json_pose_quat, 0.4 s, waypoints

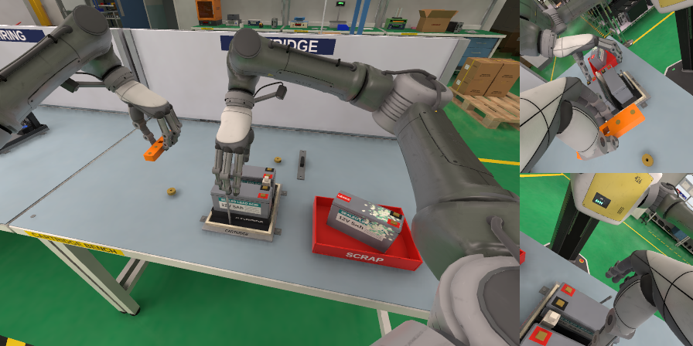R 518 -154 159, 0 0 -100, -79 61 0, 104, tips 9 -10 133, 25 112 135, 7 112 136, -12 104 133. L 678 7 191, 0 0 -100, 57 82 0, 21, tips 15 -31 134, 25 -68 135, 6 -68 136, -11 -68 131. Base. Head -24 39. Camera 135 -35 484, 71 -31 -63, -40 -92 0
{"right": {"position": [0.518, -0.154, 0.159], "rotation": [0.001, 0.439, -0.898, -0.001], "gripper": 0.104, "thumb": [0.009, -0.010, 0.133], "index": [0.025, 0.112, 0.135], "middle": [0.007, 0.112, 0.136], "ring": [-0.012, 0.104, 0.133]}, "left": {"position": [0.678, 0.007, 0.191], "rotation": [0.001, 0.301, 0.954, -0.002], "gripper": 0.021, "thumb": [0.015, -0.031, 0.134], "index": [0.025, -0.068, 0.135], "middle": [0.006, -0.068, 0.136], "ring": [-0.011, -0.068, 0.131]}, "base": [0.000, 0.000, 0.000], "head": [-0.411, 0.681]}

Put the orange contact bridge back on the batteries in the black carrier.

{"right": {"position": [0.519, -0.156, 0.170], "rotation": [0.001, 0.435, -0.900, -0.002], "gripper": 0.103, "middle": [0.007, 0.113, 0.136], "ring": [-0.012, 0.113, 0.131]}, "left": {"gripper": 0.005, "thumb": [0.012, -0.056, 0.126], "index": [0.024, -0.054, 0.130], "middle": [0.006, -0.061, 0.133], "ring": [-0.011, -0.065, 0.131]}, "head": [-0.409, 0.681]}
